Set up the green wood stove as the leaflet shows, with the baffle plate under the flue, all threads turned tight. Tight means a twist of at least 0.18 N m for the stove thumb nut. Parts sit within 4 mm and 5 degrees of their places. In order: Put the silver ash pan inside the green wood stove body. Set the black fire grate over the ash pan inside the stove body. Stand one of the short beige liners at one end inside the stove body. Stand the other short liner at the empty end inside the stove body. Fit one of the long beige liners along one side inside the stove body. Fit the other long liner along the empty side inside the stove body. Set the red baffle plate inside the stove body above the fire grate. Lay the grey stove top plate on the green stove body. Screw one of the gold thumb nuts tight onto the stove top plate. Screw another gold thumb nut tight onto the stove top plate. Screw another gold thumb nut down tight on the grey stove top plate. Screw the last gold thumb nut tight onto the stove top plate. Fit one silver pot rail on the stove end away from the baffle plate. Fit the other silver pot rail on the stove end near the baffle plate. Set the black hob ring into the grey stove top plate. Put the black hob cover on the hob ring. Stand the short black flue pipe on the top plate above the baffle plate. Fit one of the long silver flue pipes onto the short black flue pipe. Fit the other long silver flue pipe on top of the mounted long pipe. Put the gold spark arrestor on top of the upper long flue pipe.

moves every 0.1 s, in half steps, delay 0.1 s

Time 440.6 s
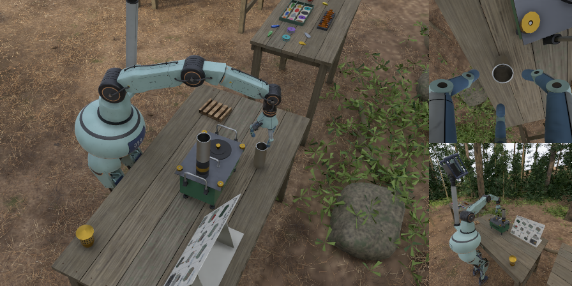C546 R575843595499600500474500597085t500450647i544525647m456526646e491759605

R498518500
R500508500
R500502498
hold
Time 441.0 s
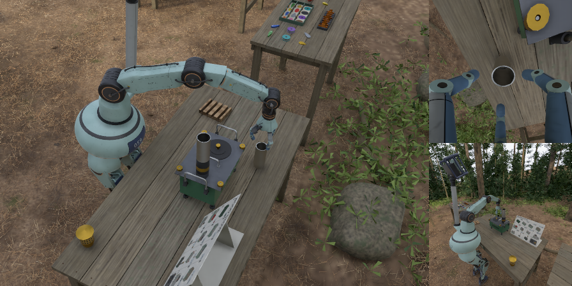C546 R575847595500600500474500597085t500450647i544525647m456526646e492761605

hold
R497516504
R497534508
R497546508
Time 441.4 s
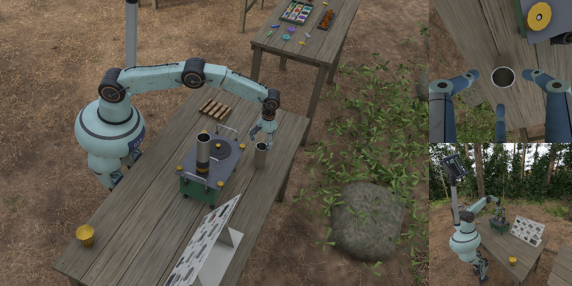C546 R575849595500600500474500597085t500450647i544525647m456526646e492761605

R497550506
R498546502
R498536500
R500524500
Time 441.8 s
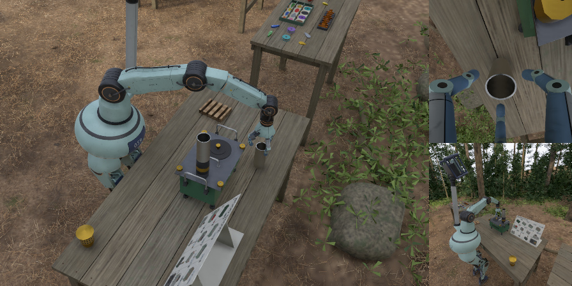C546 R574859596500600500474500597085t500450647i544525647m456526646e493765605

R500516500
hold
hold
hold
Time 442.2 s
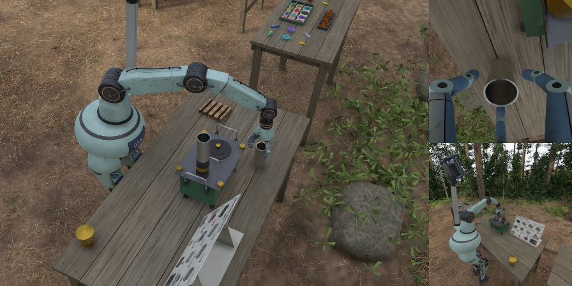C546 R574862596500600500474500597085t500450647i544525647m456526646e494767605

Rt500505500i496498500m504497500
hold
Rt500505500i496498500m504497500
Rt500505500i496497500m504498500
Rt500505500i496497500m504498500
